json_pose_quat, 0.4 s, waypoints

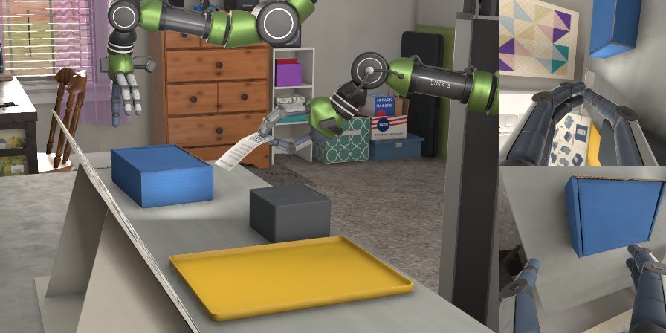R 678 -359 149, 4 34 -94, -3 94 34, 126, tips 0 -74 145, 12 73 146, -12 73 146. L 488 7 159, 92 -31 -25, -26 1 -97, 0, tips 0 8 145, 12 -5 146, -12 -5 146. Base. Camera 1131 1341 454, -40 -88 -24, -91 41 1
{"right": {"position": [0.678, -0.359, 0.149], "rotation": [0.024, -0.013, 0.984, 0.174], "gripper": 0.126, "thumb": [0.000, -0.074, 0.145], "index": [0.012, 0.073, 0.146], "middle": [-0.012, 0.073, 0.146]}, "left": {"position": [0.488, 0.007, 0.159], "rotation": [0.340, -0.485, 0.623, -0.511], "gripper": 0.000, "thumb": [0.000, 0.008, 0.145], "index": [0.012, -0.005, 0.146], "middle": [-0.012, -0.005, 0.146]}, "base": [0.000, 0.000, 0.000]}

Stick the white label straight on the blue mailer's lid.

{"right": {"position": [0.677, -0.359, 0.149], "rotation": [0.023, -0.013, 0.984, 0.175]}, "left": {"position": [0.545, -0.114, 0.155], "rotation": [0.344, -0.489, 0.619, -0.509], "thumb": [0.000, 0.002, 0.142], "index": [0.012, 0.000, 0.144], "middle": [-0.012, 0.001, 0.144]}}
